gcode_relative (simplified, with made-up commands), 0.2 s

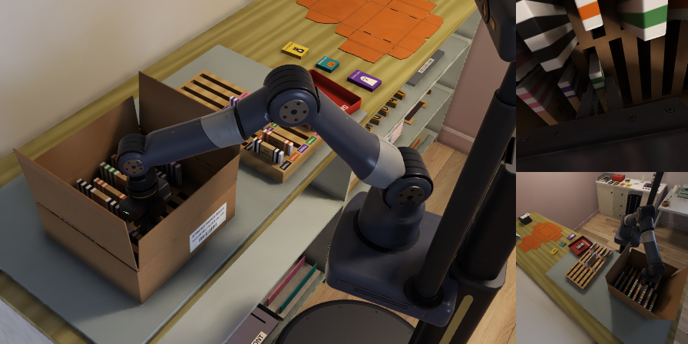R 551 278 74, -12 2 -99, -24 -97 1, 15. Base. Camera 66 1012 1121, 23 -68 -70, -93 -37 6

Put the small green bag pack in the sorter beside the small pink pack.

G91 G1 X0.1 Y1.5 Z-1.3 A-0.2 B-0.4 C0.1 S8.4
